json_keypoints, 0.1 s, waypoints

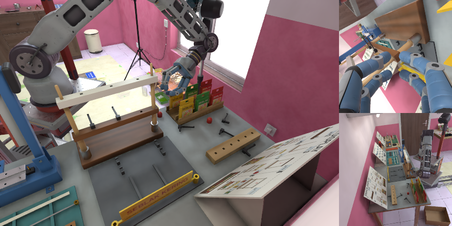R 745 125 179, -39 -75 -53, 66 16 -73, 13, tips 19 -15 147, 18 14 147, -18 14 147, -18 -14 147. Base. Camera 946 -460 572, -24 73 -64, 95 32 1
{"arm": {"points": [791.8, 215.2, 241.8, 733.7, 122.0, 190.8, 755.4, 127.4, 166.8], "thumb": [18.6, -14.5, 146.5], "index": [18.4, 14.3, 146.9], "middle": [-18.4, 14.1, 146.7], "ring": [-18.4, -14.2, 146.6]}, "base": [0.0, 0.0, 0.000]}

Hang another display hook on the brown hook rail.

{"arm": {"points": [849.2, 226.8, 254.4, 790.8, 150.1, 181.1, 817.3, 154.1, 162.9], "thumb": [18.6, -14.8, 146.8], "index": [18.4, 15.0, 146.9], "middle": [-18.4, 13.7, 145.8], "ring": [-18.4, -13.9, 145.7]}, "base": [-0.5, 0.6, -0.001]}
